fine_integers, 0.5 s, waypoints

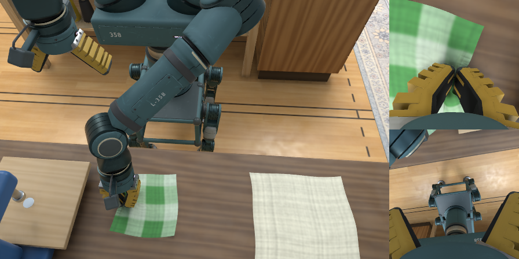R 532 -65 277, 0 0 -100, 0 -100 0, 87. L 689 6 18, 29 2 -96, 5 -100 0, 0. Camera 909 203 671, -54 -7 -84, -8 100 -3
53229,-6471,27710,-31414,3,0,8701,68941,587,1792,-30971,-813,-4623,42

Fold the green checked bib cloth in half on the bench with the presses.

53229,-6477,27704,-31415,3,0,8699,68932,1159,2135,-33800,-1660,-5188,19
